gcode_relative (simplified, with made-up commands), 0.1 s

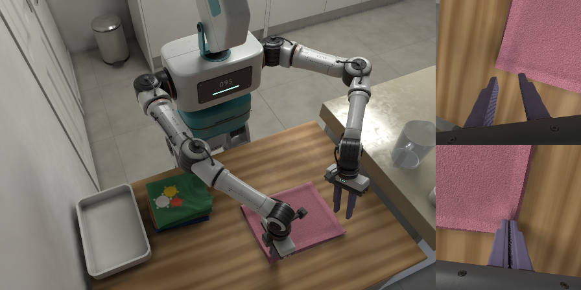R 624 -57 835, 2 3 -100, 100 -5 1, 3. L 611 220 872, 32 -5 -95, -91 -31 -29, 36. Base. Camera 951 -394 1952, -57 26 -78, 43 90 -2

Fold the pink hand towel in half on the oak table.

T1 G91 G1 X1.1 Y0.2 Z1.2 A-0.1 B-0.1 C0.0 S0.0
